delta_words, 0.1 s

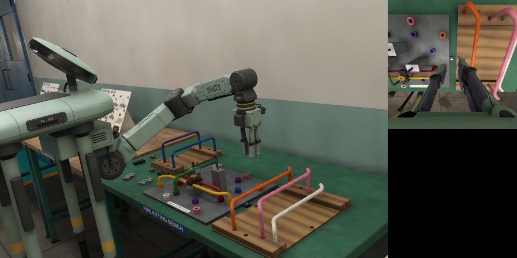R 133 460 1288, -1 100 0, 63 0 -78, 26. Base. Camera 652, -4 27 96, 99 13 0

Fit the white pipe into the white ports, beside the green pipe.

R right 28 down 12 near 36 tipright 1 B500500500
